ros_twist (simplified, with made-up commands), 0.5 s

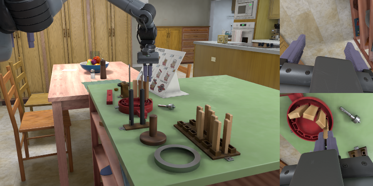R 463 -514 146, -1 0 -100, 25 -97 0, 8. L 387 63 298, 0 0 -100, 0 -100 0, 94. Base. Camera -613 -698 380, 94 19 -27, 20 -98 0

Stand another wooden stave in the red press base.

right_twist: {linear: {x: 0.000, y: 0.001, z: -0.023}, angular: {x: 0.00, y: 0.00, z: 0.01}}
right_gripper: {position: 0.000}
left_twist: {linear: {x: 0.000, y: 0.000, z: 0.000}, angular: {x: 0.00, y: 0.00, z: 0.00}}
left_gripper: {position: 0.094}
cmd_vel: {linear: {x: 0.000, y: 0.000}, angular: {z: 0.000}}
